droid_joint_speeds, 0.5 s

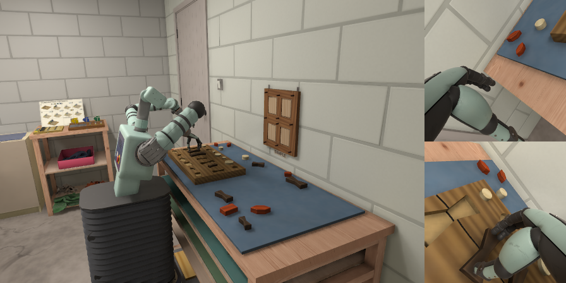R joints 140 19 -96 101 105 -83 133, 434 146 70, 0 0 -100, 99 12 0, 50, tips 13 9 104, 17 72 105, 3 71 105. L joints 96 116 -74 103 131 -68 13, 497 460 146, 0 -1 -100, -97 25 0, 81, tips 13 10 103, 18 -89 104, 3 -90 105. Torso joints 140. Base. Camera -112 -1420 568, 38 89 -27, 91 -40 -3

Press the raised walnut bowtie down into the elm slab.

[-0.02, -0.02, -0.01, -0.02, -0.02, 0.01, 0.00, 0.26, -0.002, -0.005, -0.001, 0.002, 0.000, 0.000, 0.001, 0.005, 0.003, 0.00, -0.01, 0.00, -0.02, 0.01, 0.00, -0.01, 0.00, 0.000, 0.000, 0.000, 0.000, 0.000, 0.000, 0.000, 0.000, 0.000, -0.001, 0.000, 0.000, 0.000]
